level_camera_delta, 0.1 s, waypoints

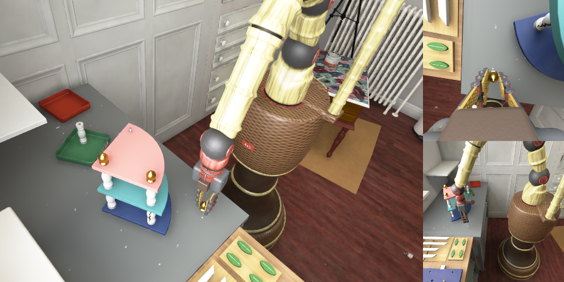R 87 786 511, 1 100 1, -87 0 49, 22. Base. Camera 1628, 10 70 71, 99 -14 0

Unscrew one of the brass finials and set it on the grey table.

R505550497499506500478
